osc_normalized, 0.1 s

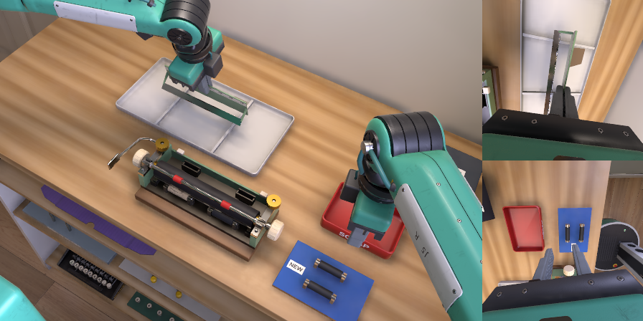R 514 -382 158, -1 0 -100, -98 -17 1, 34. L 676 5 107, 26 0 -97, 97 1 26, 1. Base. Camera 102 -382 812, 52 27 -81, 51 -86 5

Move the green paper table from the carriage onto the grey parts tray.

[0.000, 0.000, 0.000, 0.000, 0.000, 0.000, 0.39, 0.013, 0.012, -0.071, -0.002, -0.003, -0.001, 1.00, 0.000, 0.000, 0.000]
